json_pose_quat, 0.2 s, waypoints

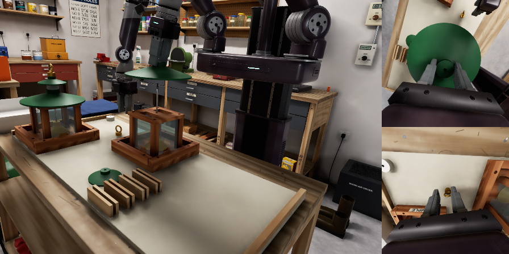R 354 -382 911, 0 0 -100, -22 98 0, 28. L 402 -131 1129, 6 -18 -98, -97 -25 -1, 43. Base. Camera 936 459 1175, -73 -61 -31, -65 76 7
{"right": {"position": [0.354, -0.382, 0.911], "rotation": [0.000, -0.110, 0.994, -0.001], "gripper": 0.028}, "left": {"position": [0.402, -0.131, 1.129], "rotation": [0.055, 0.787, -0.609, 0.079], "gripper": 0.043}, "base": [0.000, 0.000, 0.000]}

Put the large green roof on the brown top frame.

{"right": {"position": [0.355, -0.381, 0.911], "rotation": [-0.001, -0.111, 0.994, -0.001]}, "left": {"position": [0.393, -0.147, 1.110], "rotation": [0.056, 0.786, -0.610, 0.079], "gripper": 0.033}, "base": [0.000, 0.000, 0.001]}
